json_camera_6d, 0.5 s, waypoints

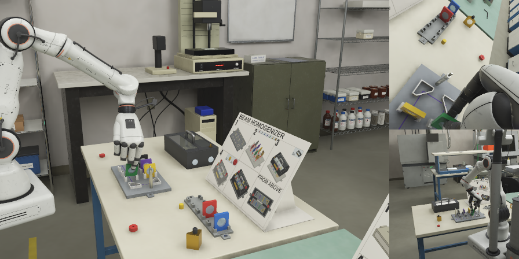R -236 131 1440, -14 88 45, 30 48 -83, 0, tips 22 51 176, 23 77 179, 9 63 94, -14 59 84, -30 58 76. Camera 625, 0 -96 -29
{"arm": {"position": [-0.236, 0.131, 1.440], "rotation": [0.943, -0.018, 0.334, 0.301, 0.477, -0.826], "gripper": 0.000, "thumb": [0.022, 0.051, 0.176], "index": [0.023, 0.077, 0.179], "middle": [0.009, 0.063, 0.094], "ring": [-0.014, 0.059, 0.084], "little": [-0.030, 0.058, 0.076]}}

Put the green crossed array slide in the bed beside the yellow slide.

{"arm": {"position": [-0.239, 0.132, 1.446], "rotation": [0.931, -0.063, 0.360, 0.355, 0.389, -0.850], "gripper": 0.000, "thumb": [0.022, 0.058, 0.175], "index": [0.024, 0.071, 0.177], "middle": [0.009, 0.062, 0.094], "ring": [-0.015, 0.059, 0.084], "little": [-0.030, 0.058, 0.076]}}
